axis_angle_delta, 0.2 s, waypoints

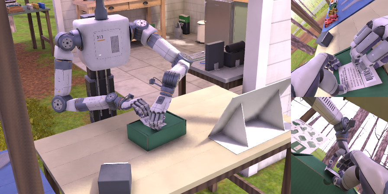R 537 24 106, 76 32 -57, 52 22 82, 26, tips 15 25 124, 21 66 125, 4 66 125, -12 67 122, -28 69 109. L 622 37 95, -1 3 -100, -44 90 3, 56, tips 15 -12 125, 21 -84 125, 5 -81 125, -12 -83 122, -27 -85 109. Base. Camera 1935 -630 880, -83 39 -40, 44 90 -5

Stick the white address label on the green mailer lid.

right position: -0.1 -0.1 0.2; rotation: 0.15 0.98 0.14 0.3; gripper: 3.1; thumb: 0.1 -0.4 0.0; index: 0.0 -0.1 0.0; middle: 0.0 0.0 0.0; ring: 0.0 -0.1 0.0; little: 0.0 0.0 0.0
left position: -0.1 0.1 -1.1; rotation: 0.73 0.68 0.00 1.7; gripper: 6.2; thumb: 0.0 0.0 0.0; index: 0.0 -0.2 0.0; middle: -0.1 -1.0 0.3; ring: 0.0 0.0 0.0; little: 0.0 0.0 0.0
base: 0.0 0.0 0.0
